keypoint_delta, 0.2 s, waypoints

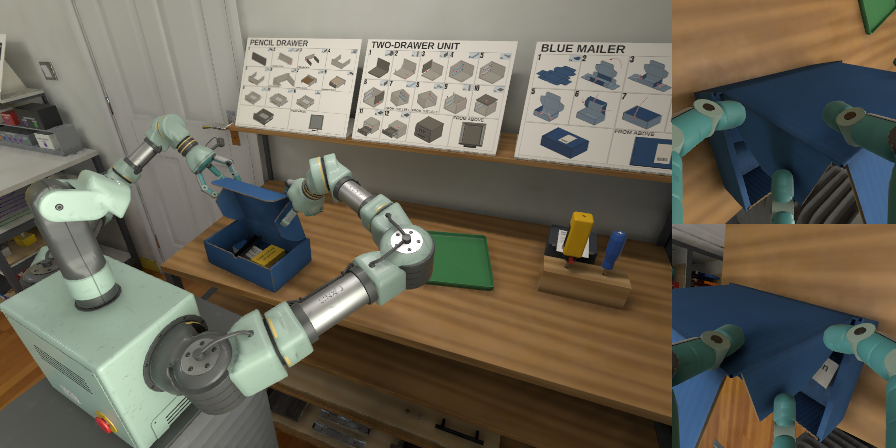R -138 537 927, -43 70 57, 40 71 -57, 64, tips 0 -40 147, 35 20 147, -34 20 146. L -350 534 1080, 66 72 -20, 72 -69 -9, 64, tips 0 40 147, 34 -20 147, -35 -21 147. Base. Camera 738, -2 53 84, 100 4 0

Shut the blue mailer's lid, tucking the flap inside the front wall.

R478532457498463519519482549t500502500i500500500m500500500 L472526461512474509540481534t500499499i500500500m499502499 B500500500
